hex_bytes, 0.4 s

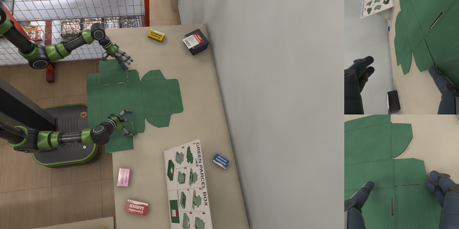R -119 1274 368, 63 76 18, 17 9 -98, 110, tips 0 -66 145, 12 64 147, -12 59 147. L -159 1230 713, 76 31 -57, -24 95 19, 111, tips 0 65 145, 12 -63 147, -12 -63 147. Base. Camera 2103, 8 95 32, 100 -8 0

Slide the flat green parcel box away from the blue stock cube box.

8007FB7FE8008008001F68008008008008008008008487F77FE8017FB80080080000E80080D803800800800800800800800800800
